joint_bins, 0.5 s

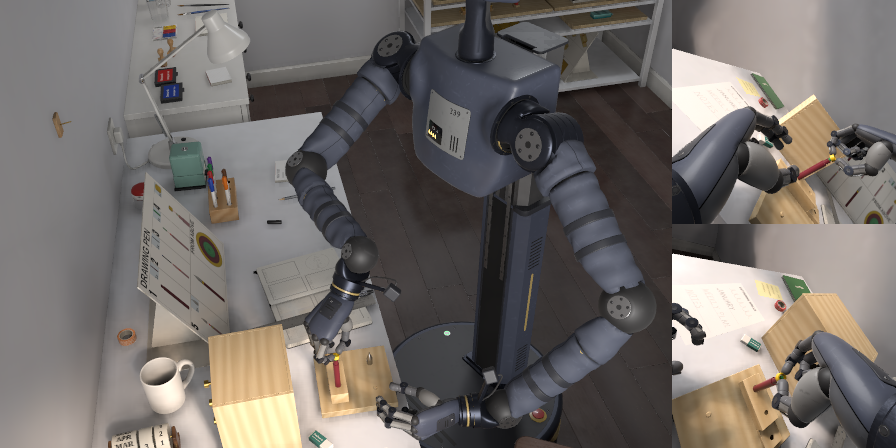R joints 59 -1 -85 82 23 -77 73, 524 142 131, 2 2 -100, 98 20 2, 2, tips 18 34 106, 18 57 109, 7 44 67, -10 41 60, -22 41 55. L joints 17 59 -70 81 52 48 92, 478 264 99, 34 -94 0, -94 -34 0, 30, tips 15 -24 124, 24 -69 125, 6 -69 125, -10 -40 66, -22 -39 60. Torso joints 737. Base. Camera 1016 1018 1268, -40 -67 -62, -83 55 -6

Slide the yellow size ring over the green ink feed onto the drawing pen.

126 128 127 125 126 131 128 1 128 128 128 129 127 128 128 128 128 128 128 128 128 128 128 128 128 128 128 128 128 128 81 128 128 128 128 128 128 128 128 128 128 128 128 128 128 128 128 128 128 128
